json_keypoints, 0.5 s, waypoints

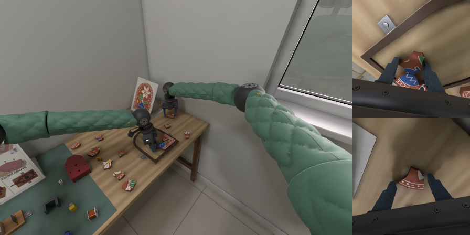R 1001 -116 782, 0 0 -100, -6 -100 0, 66. L 719 14 789, -3 -20 -98, 99 -13 0, 52. Base. Camera 153 -14 1421, 78 -13 -61, -17 -99 0
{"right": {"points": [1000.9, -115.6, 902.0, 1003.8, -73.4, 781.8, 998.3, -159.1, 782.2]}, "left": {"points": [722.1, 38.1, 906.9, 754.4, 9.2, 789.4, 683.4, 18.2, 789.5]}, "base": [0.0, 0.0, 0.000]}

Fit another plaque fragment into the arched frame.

{"right": {"points": [1001.2, -116.2, 902.1, 1002.7, -93.3, 782.1, 999.8, -139.1, 782.1]}, "left": {"points": [721.9, 37.8, 906.3, 759.2, 8.4, 788.8, 678.2, 18.2, 788.9]}}
